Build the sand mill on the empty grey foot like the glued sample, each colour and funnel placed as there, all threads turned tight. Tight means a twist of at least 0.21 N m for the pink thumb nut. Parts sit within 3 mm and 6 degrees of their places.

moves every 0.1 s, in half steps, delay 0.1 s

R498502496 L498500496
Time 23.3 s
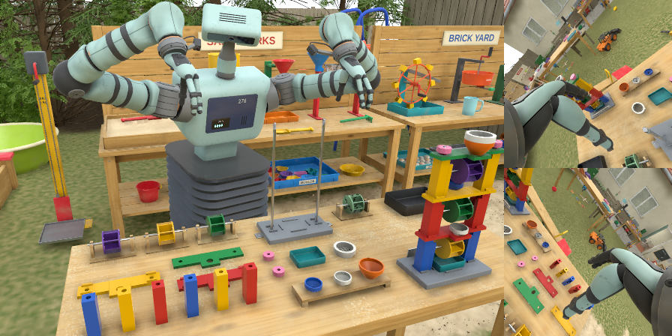C522 R466548465500600500549500413081t513490603i518589604m503590605e389540493 L566553501500600500451500587081t513510603i518411604m503410605e594548569

R494494498 L494490498e508474526
R498474506498500499500e501470506 L499472504e506428549
R501456508e499448512 L501456508498500499500e497402558
R499450504e498438516 L499450504e490402550
R496458495e503448510 L498456496e488420536
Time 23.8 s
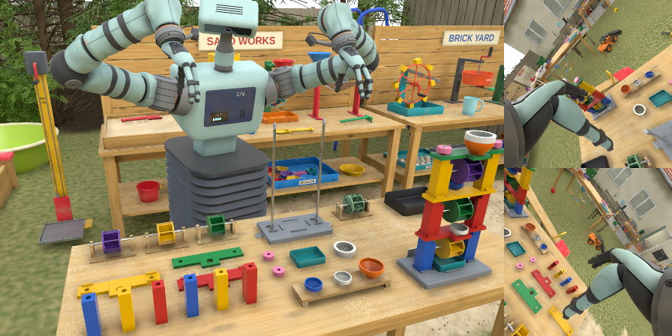C522 R466540466500600499549499413081t513490603i518589604m503590605e387534495 L566545502501600499451501587081t513510603i518411604m503410605e593534576

R499466487e505454506 L499464487e491434528
R502480484e502456507 L501478486e494446525
R501498488502500501500e502476504 L503498490502500501500e500470520
R500506493 Le504490515
hold
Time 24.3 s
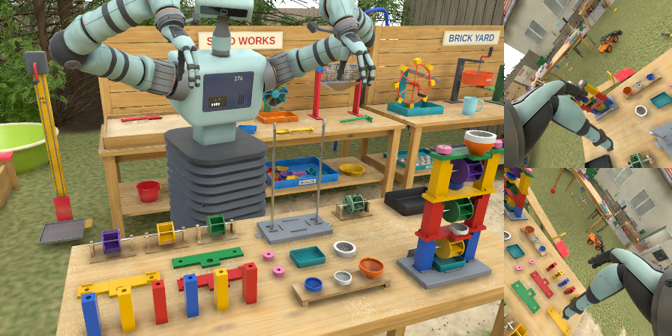C522 R466534465500600500549500413081t513490603i518589604m503590605e388522497 L566539501500600500451500587081t513510603i518411604m503410605e589517581

L500498493
hold
hold
B508499494
B521496482
